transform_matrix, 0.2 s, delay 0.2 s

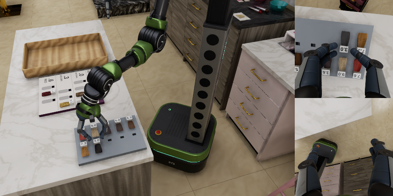R 663 -178 98, 2 1 -100, 47 -88 0, 126, tips 0 -75 146, 12 74 147, -12 74 147. L 184 805 60, -24 20 -95, 76 64 -5, 32, tips 0 25 146, 12 -24 146, -12 -24 147. Base. Camera -258 1334 845, 29 -69 -67, -92 -38 0
right matrix: 0.881 0.473 0.020 0.663 0.473 -0.881 0.006 -0.178 0.020 0.004 -1.000 0.098; gripper: 0.126; thumb: 0.000 -0.075 0.146; index: 0.012 0.074 0.147; middle: -0.012 0.074 0.147
left matrix: -0.602 0.763 -0.235 0.184 0.737 0.644 0.203 0.805 0.306 -0.051 -0.951 0.060; gripper: 0.032; thumb: 0.000 0.025 0.146; index: 0.012 -0.024 0.146; middle: -0.012 -0.024 0.147
base: 0.000 0.000 0.000

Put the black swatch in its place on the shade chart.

left matrix: -0.601 0.764 -0.235 0.184 0.738 0.644 0.203 0.805 0.307 -0.051 -0.950 0.058
